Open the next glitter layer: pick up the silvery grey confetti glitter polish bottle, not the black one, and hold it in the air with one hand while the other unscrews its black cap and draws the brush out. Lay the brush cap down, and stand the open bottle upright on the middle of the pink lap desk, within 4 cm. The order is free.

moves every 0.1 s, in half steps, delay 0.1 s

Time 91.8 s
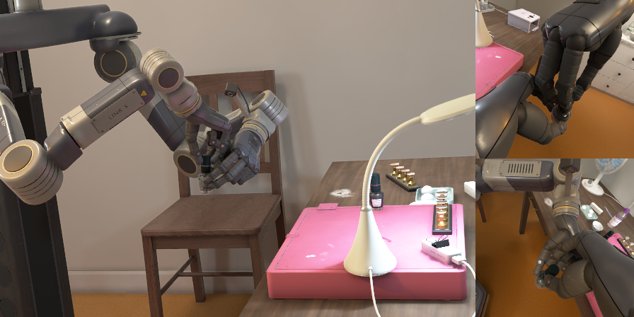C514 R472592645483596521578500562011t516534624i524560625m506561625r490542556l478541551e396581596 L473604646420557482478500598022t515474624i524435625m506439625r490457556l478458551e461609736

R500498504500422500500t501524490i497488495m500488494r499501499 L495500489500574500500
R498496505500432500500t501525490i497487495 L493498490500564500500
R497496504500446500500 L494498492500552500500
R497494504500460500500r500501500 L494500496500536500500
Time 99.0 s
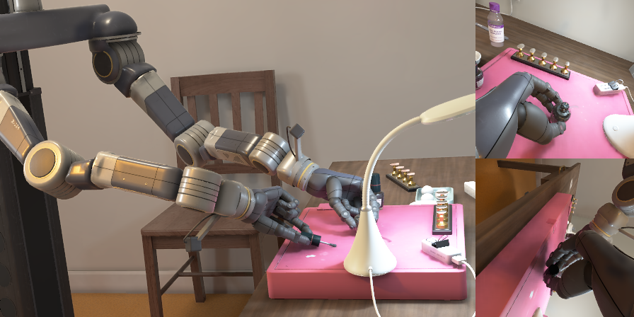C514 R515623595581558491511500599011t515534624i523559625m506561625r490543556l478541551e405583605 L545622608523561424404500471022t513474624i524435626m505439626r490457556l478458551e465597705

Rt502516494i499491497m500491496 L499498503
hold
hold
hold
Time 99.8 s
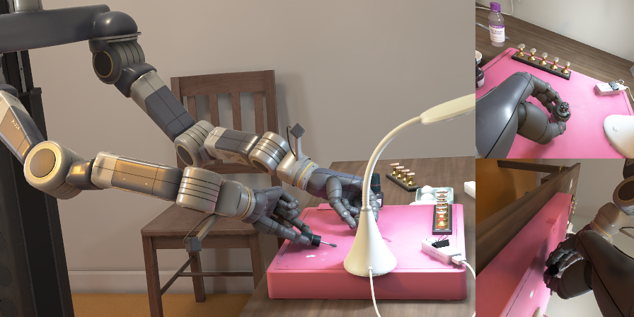C514 R516623595581558491511500599011t515534624i524559625m507562625r490543556l478541551e405583605 L545622608523562425404500471022t513474624i524435627m505439626r490457556l478458551e465597705

Rt500498500i500502500m500502500 Lt502509500i500488499m501484500r500502509l501502507
Rt500497500i500503500m500503500 L499498503t502512500i500487499m501484500l501502506
Rt500496500i500504500m500504500 Lt501514500i499488499m501488500r500501504l500501504
Rt500491500i500511500m500509500r500498503l500500503 Lt500506500i500495500m500496500r500500502
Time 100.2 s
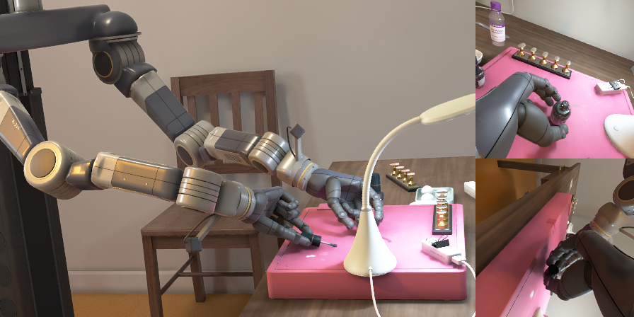C514 R516624595581558491511500599017t515531624i524562625m507564625r490543556l478541551e405583605 L545622608523562425404499471044t515482624i524423625m506423625r490459564l479461558e465597705

Ri500509500m500506500r500499503l500499503 Lt500501500i499500500
Rr500498506l501498506 Li500502500r500500501
Ri500501500r500499504l500499503
R496496502l500500503 L497496504
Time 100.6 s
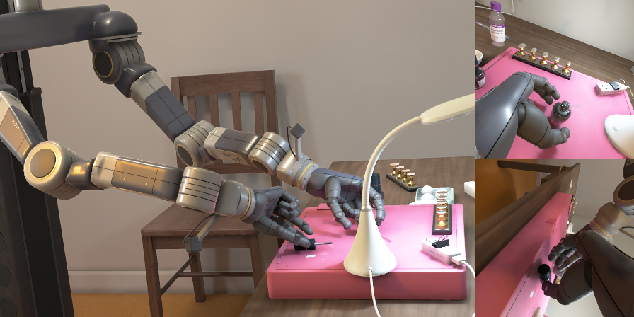C514 R516624595581558491511500599033t515523624i524572625m507571625r490541561l478540556e405583605 L545622609523562425404499471049t515485624i523421625m506421625r490460566l478461559e465597705

R492482502r500500502l500500502 L495486516
R486468503r500500502 L489474532
R479460502r500500502 L485462546
R468456498r500500502l501500501 L482454554
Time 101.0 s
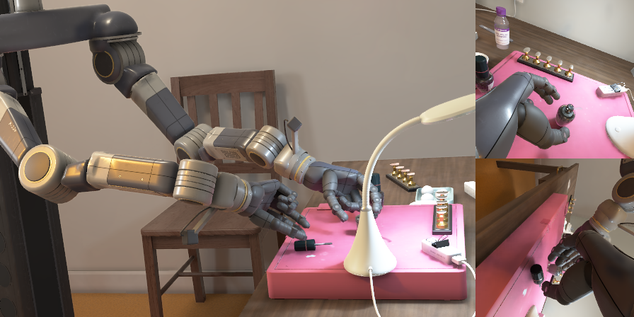C514 R514619595581558491511500599034t515522624i524571626m507571625r490541564l478540558e403584604 L543618613523562425404499470049t515485624i524422625m506421625r490460566l478461559e464599709

R451456491 L482448561
R436460485 L481448564
R435464482r500499501l500499501 L482458552
R440470483 L489470535
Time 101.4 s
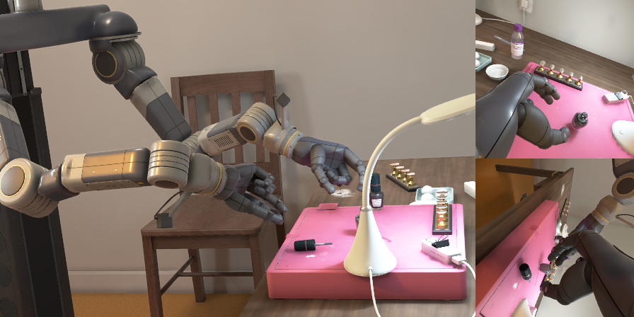C514 R503610592581558491511500599034t515522624i524571626m507571625r490541565l479540559e393589600 L540607626523562425404499470049t515485624i524422625m506421625r490460566l478461559e462605717

R455478487 L496484518
R471484492e478500489
R486492498
R496496500
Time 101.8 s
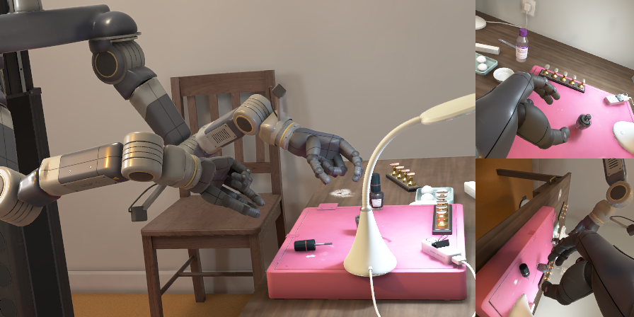C514 R494606590581558491511500599034t515522624i524571626m507571625r490540566l478539560e385591597 L539605629523562425404499471049t515485624i524422625m506421625r490460566l478461559e461606720

hold
hold
hold
hold
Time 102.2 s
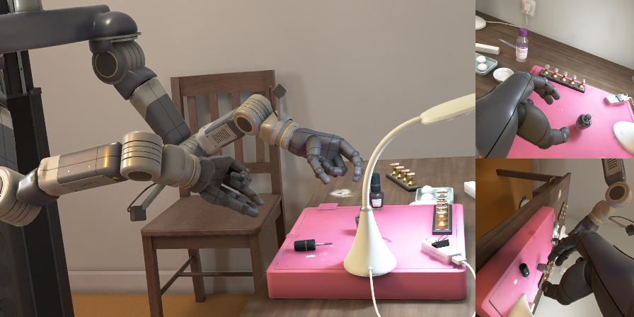C514 R494606590581558491511500599034t515522624i524571626m507571625r490540566l478539560e385591597 L539605629523562425404499471049t515485624i524422625m506421625r490460566l478461559e461606719

hold
hold
hold
hold
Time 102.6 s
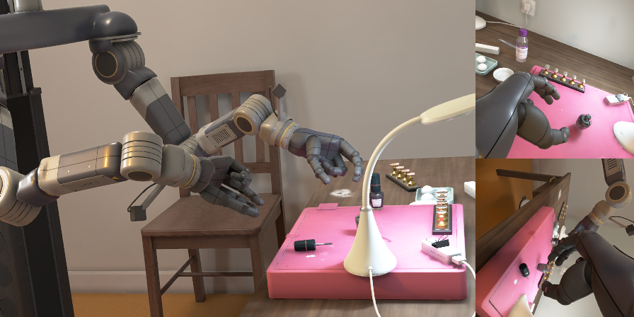C514 R494606590581558491511500599034t515522624i524571626m507571625r490540566l478539560e385591597 L539605629523562425404499471049t515485624i524422625m506421625r490460566l478461559e461606719

hold
hold
hold
hold
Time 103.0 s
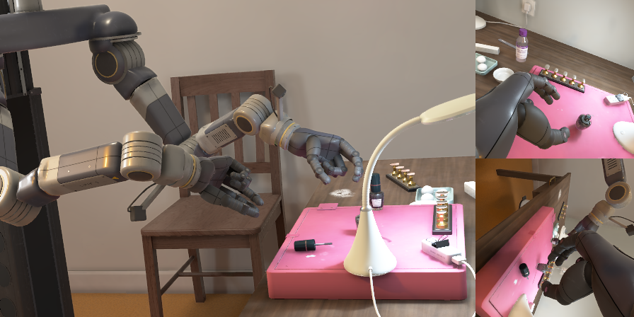C514 R494606590581558491511500599034t515522624i524571626m507571625r490540566l478539560e385591597 L539605629523562425404499471049t515485624i524422625m506421625r490460566l478461559e461606719

hold
hold
hold
hold
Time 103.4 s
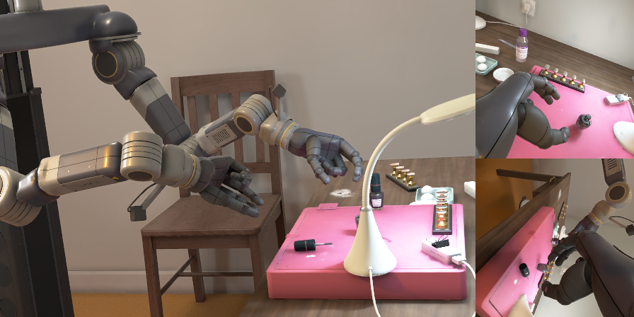C514 R494606590581558491511500599034t515522624i524571626m507571625r490540566l478539560e385591597 L539605629523562425404499471049t515485624i524422625m506421625r490460566l478461559e461606719

done
